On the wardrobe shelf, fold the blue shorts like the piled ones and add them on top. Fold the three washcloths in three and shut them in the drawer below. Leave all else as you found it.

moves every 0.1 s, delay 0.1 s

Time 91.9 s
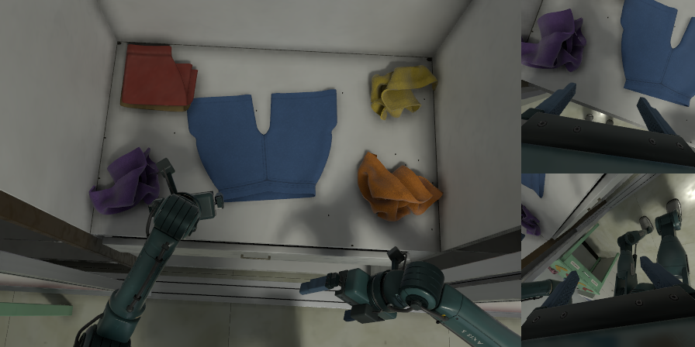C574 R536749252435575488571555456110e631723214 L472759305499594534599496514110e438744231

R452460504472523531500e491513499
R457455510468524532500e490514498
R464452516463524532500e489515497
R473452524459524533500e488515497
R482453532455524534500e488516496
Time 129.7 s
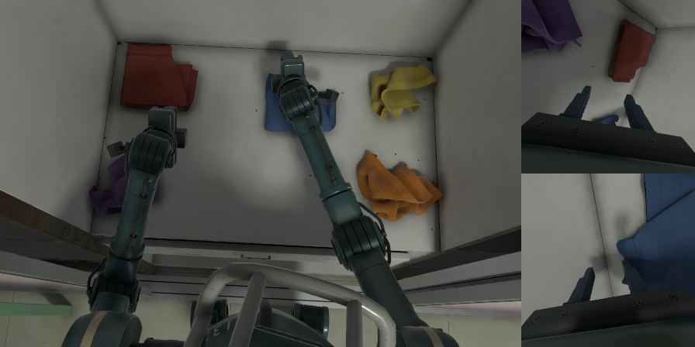C574 R523770392494565576504576435050e553732279 L461755346502582557504443582060e439753256

R505479494e509504499
R503479495499500500500
R502488497499500500500
hold
hold
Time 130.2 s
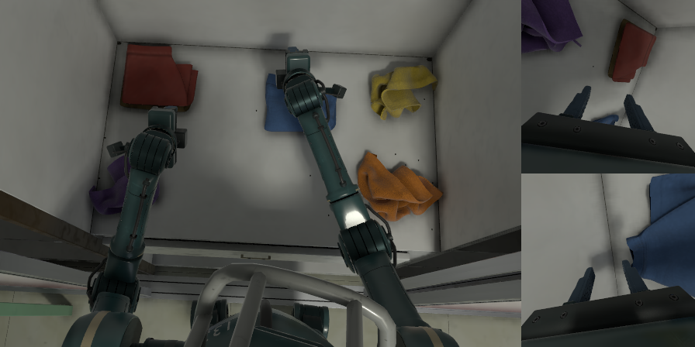C574 R525761389494567574504574433050e556734278 L461755346502582557504443582060e439753256

R500500500
hold
R503500499500499499500
R511500498500498497500
R523499496499497494500
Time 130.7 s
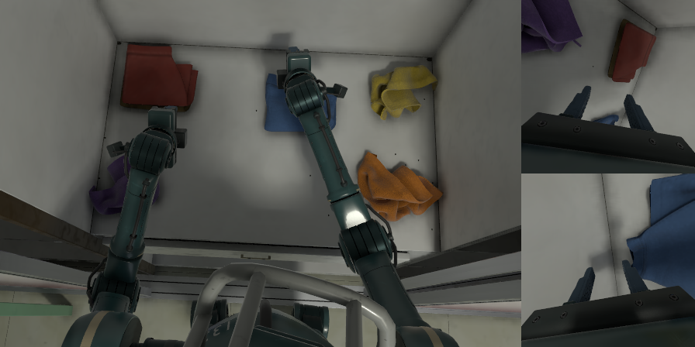C574 R526761389494567574505574433050e556735278 L461755346502582557504443582060e439753256

R534497493499496491500
R543496489498493488500
R549494484497490485500
R553492478497488482500
R553491472496486480500
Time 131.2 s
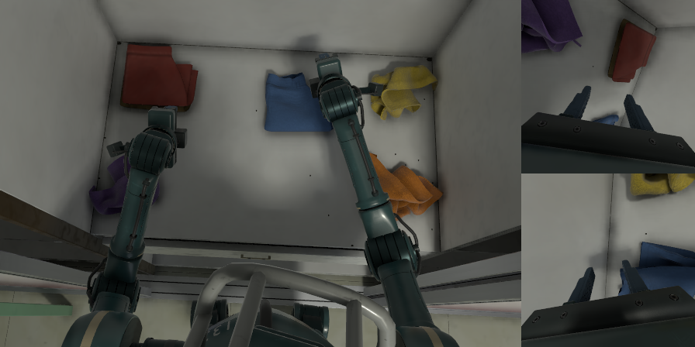C574 R547759383500570572529569433050e569739275 L461755346502582557504443582060e439753256

R550490466494483478500
R545488461493480476500
R540488457493478476500e545500476
R534489454492478476500e542497475
R500500500500500500500
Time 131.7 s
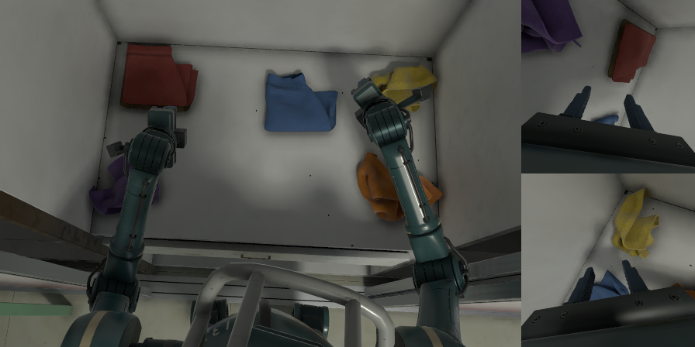C574 R567755366506574567567546443050e592741265 L460755346502582557504443582060e439753256

hold
hold
hold
hold
hold
R499500500e490505499
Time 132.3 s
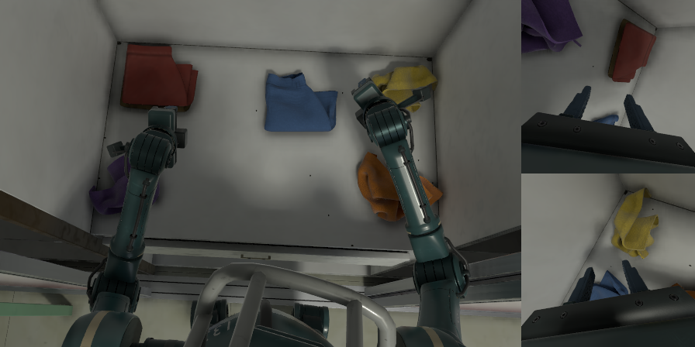C574 R567754366506574567568546443050e592741265 L461755346502582557504443582060e439753256

Re477511497
Re470513496
R499501499e468512496
R499501499499500500500e467510497
Re470507498
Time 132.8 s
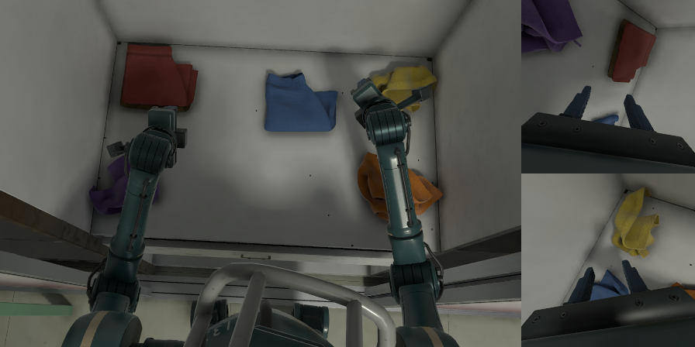C574 R567754366506574567568547443050e581746263 L461755346502582557504443582060e439753256

R500501500
hold
hold
hold
R505497493502503503500 L513501500498500499500
R510495486504506505500 L525503500497500498500
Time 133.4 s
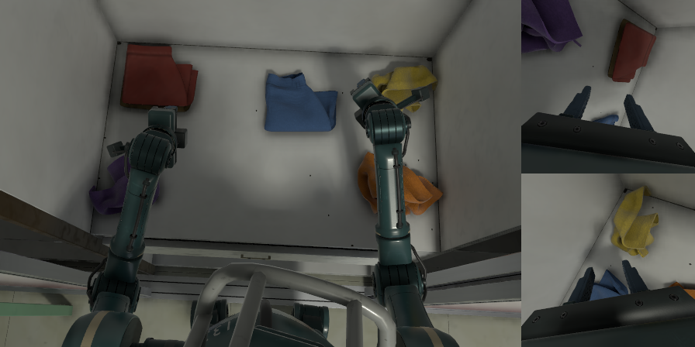C574 R567754366506574567568546443050e574748263 L461755346502582557504443582060e439753256

R513494482505507507500 L531504500496499498500
R513494483505507507500 L530505500496499498500
R513494483504507507500 L530504501496499498500
R513494483504507506500 L530505501496499498500
R512494483504508506500 L530505501496500498500
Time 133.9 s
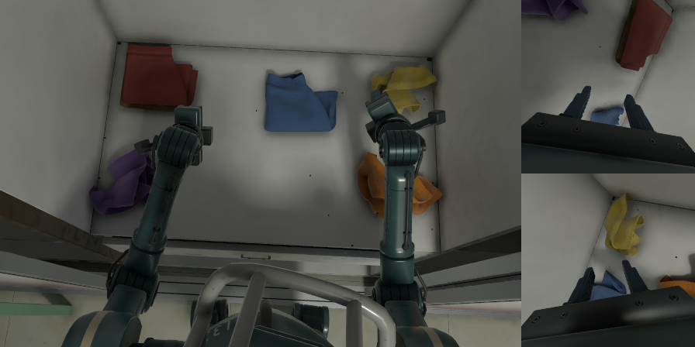C574 R573751358505569572555558440050e574753254 L475757346505586551501449586060e449752260

R512494483505508506500 L529505501496500498500e516495508
R512494483505507507500 L528506501496500498500e515495507
R513494483504507507500 L529507502497500498497e516495506
R513494483504507506500 L529507503497500498500
R512495484504507506500 L529507503497500498500
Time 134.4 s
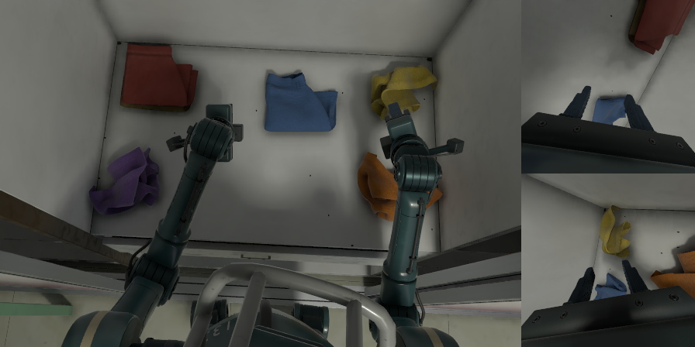C574 R580748349507564576539569439050e573756244 L491760347508589545499455589059e458750264

R507497490 L528507504497500498500
R503499497501502501500 L528508504497500499500
L528509505496499499500
L528509505496499498497
L527509505497500498500e511491509
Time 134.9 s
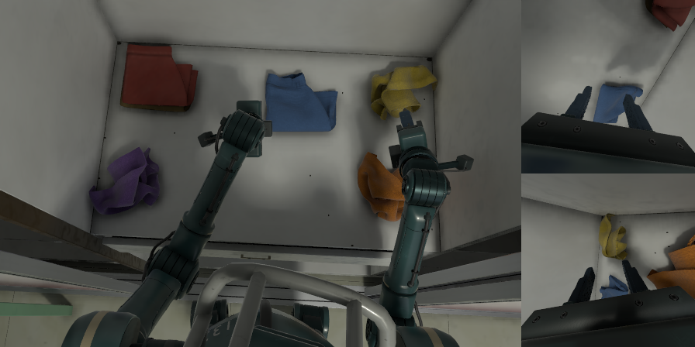C574 R583746344509561578531573439050e572757240 L506764349510592539497461592057e468746268

L527510505497500498496e505489513
L527511506497500498500e504487515
L527511507497500498500e505485516
R500500500 L527511507497500498500e507484516
L525510507497500498500e507484516
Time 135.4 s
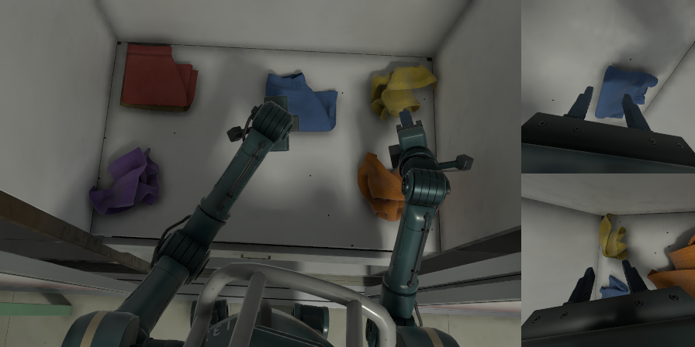C574 R583746344509561578531573439050e572757240 L521770352513594533495467594053e473739274

L515506504e504489510
Le501497503
L500500500
hold
L500501501
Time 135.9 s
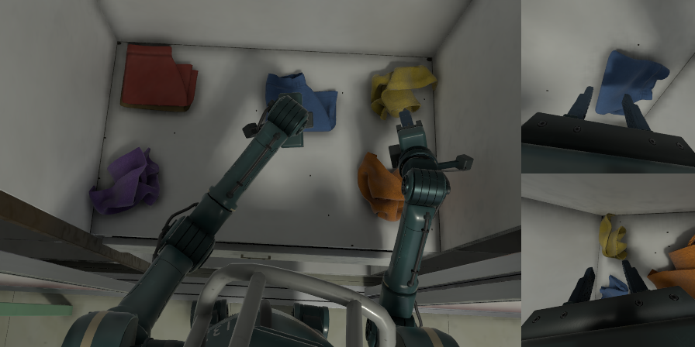C574 R583746344509561578531573439050e572758240 L528773354514594530495470595053e475735279

L500506503499500500500
L500511506498500501497
L500513507497500502500
L500512506498500502500
L500511505498500502500
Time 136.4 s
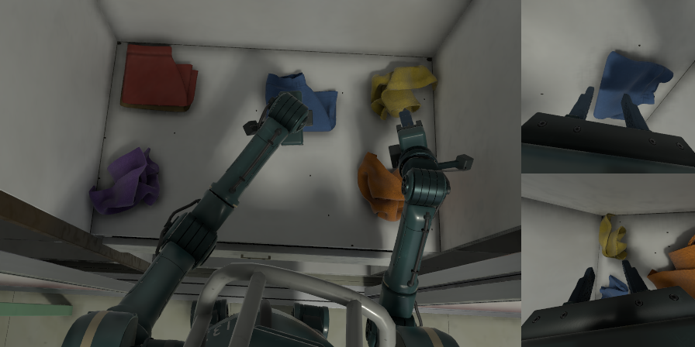C574 R583746344509561578531573439050e572757240 L528776356513595528495473596050e476732280

L500511503498500501500
L500509502
L500509502
L500508502
L500507501
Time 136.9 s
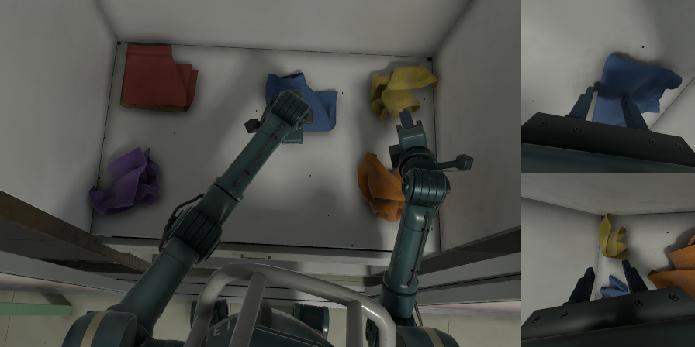C574 R583746344509561578531573439050e572757240 L528782358512596525496475597050e478729282

L499505500
hold
hold
hold
L500499501502500500494
L501499502504500500488
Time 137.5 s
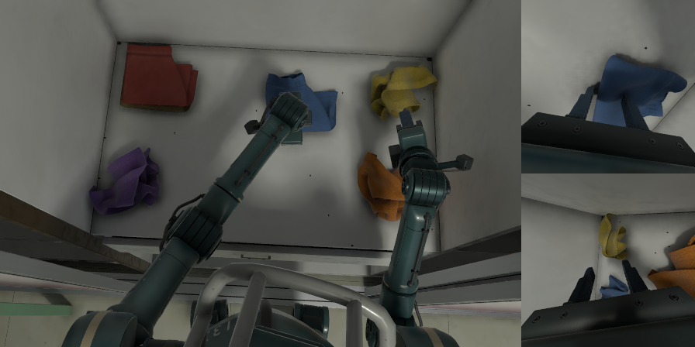C574 R583746344509561578531573439050e572757240 L528784358512596525496475597050e479729282

L501499502505500500500
L500500502505500500493
L500500502506499500500
L500500502506499500493
L500500502505500500500
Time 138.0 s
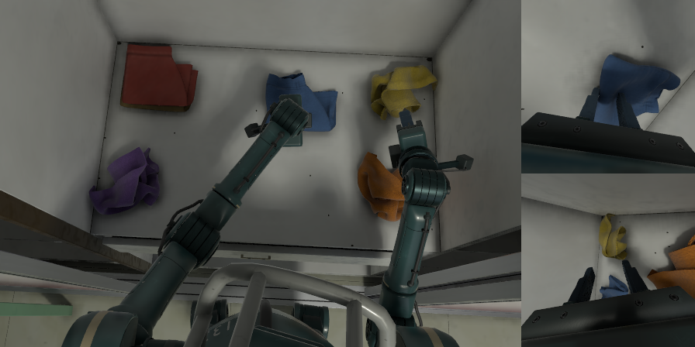C574 R583746344509561578531573439050e572757240 L528784359511593534495467594032e477733280

L500501502505500500494
L500501502505500500500
L500501502505500500493
L500501502506500500500
L501501502506500500495
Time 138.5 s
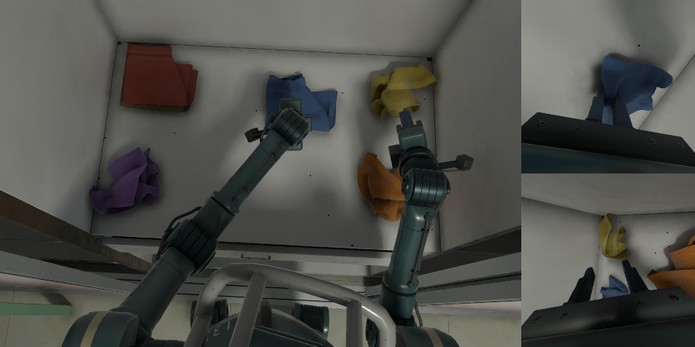C574 R583746344509561578531573439050e572757240 L528784360511590543495458591013e475736277

L500501502505500500500
L500501502505499499495
L500501503505499500495
L500501502505500500500
hold
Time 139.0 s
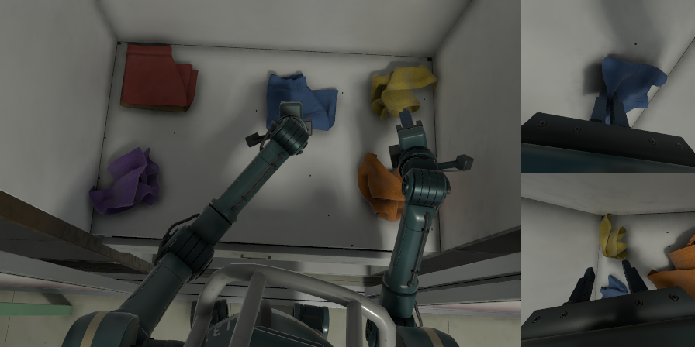C574 R583746344509561578531573439050e572757240 L528784361511585552494449586008e474739275

hold
hold
L500501501
L500498502502500500500
L500492502505500500500
L500487502506499500500e494503499
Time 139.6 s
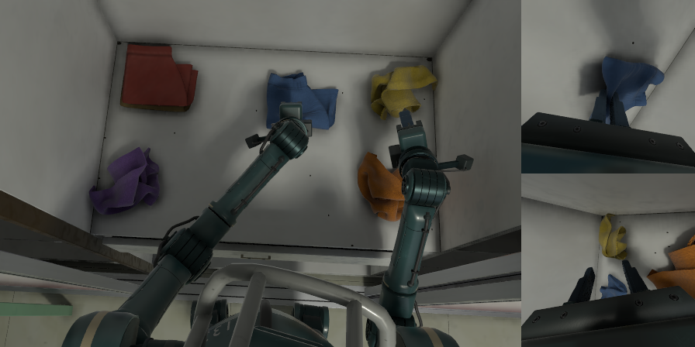C574 R583746344509561578531573439050e572757240 L528783362511583555494445583008e473740274

L501485502507499500500
L501484503507500500500
L501485502507500500500
L501484503508500500500
L501484503508500500500
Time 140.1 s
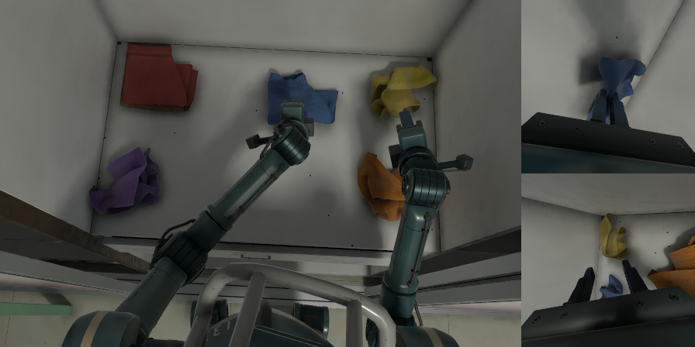C574 R583746344509561578531573439050e572757240 L528775363510575565493435576008e471742273

L500484504507499500500
L499484504507499500500
L499484505507500500500
L498483506506500501500
L497483507506500501500
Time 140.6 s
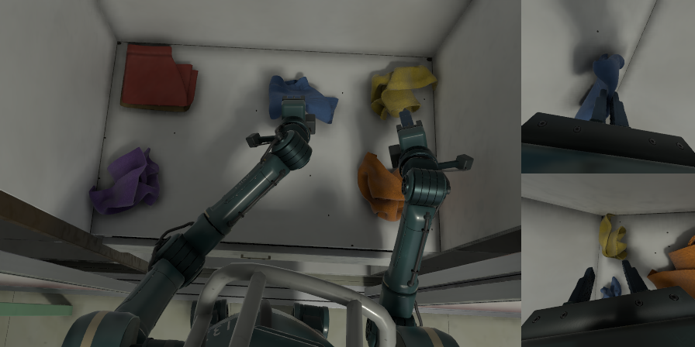C574 R583746344509561578531573439050e572757240 L528767365510566574493426567008e470743272

L496482507506500501500e494498504
L495483507507500500500e493499504
L494484507507500500500e494500503
L493486507506499501500e494500502
L493487506507500501500
